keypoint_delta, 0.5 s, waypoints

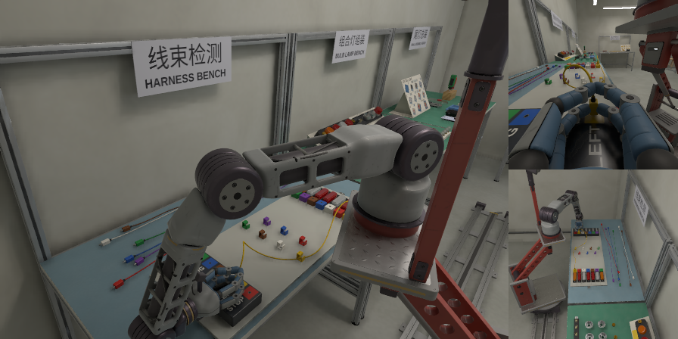R -27 645 665, 68 4 73, 73 -1 -68, 0, tips 18 -2 145, 18 6 148, -18 12 146, -18 -11 146. Base. Camera 1527, 1 44 90, 100 -3 0

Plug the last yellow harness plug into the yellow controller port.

R500508500501501500501501500t500538467i500445440m500446449r500552450 B500500500
